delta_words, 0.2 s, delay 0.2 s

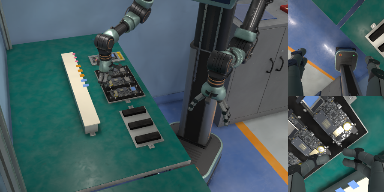R -149 951 1321, 3 100 2, -29 3 -96, 25, tips 0 -22 130, 12 21 131, -12 21 131. L 280 801 929, 0 100 0, -87 0 49, 126, tips 0 75 145, 12 -74 147, -12 -74 147. Base. Camera 1004, 2 61 79, 100 -4 0

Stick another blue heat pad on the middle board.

R left 89 up 4 near 12 tipnear 2 ccw 31t500500500i500500500m500500500 L right 0 tipaway 0 B500500500
